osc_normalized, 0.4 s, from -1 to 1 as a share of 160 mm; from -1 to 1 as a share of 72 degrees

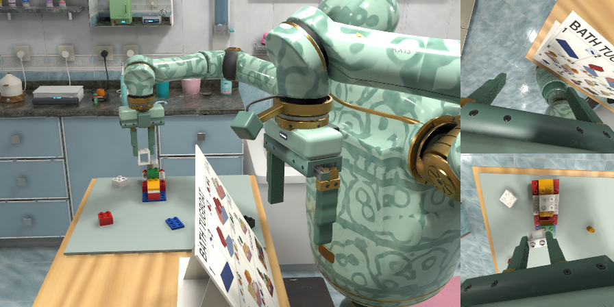R 423 -487 134, 1 -1 -100, -100 7 -1, 31. L 405 295 314, -1 0 -100, 0 -100 0, 110. Base. Camera 717 816 619, -36 -86 -35, -92 39 0

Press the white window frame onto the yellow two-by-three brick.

[-0.161, -0.147, -0.040, -0.002, -0.004, -0.115, 0.65, -0.002, -0.001, 0.001, 0.000, 0.000, 0.000, -1.00, 0.000, 0.000, 0.000]
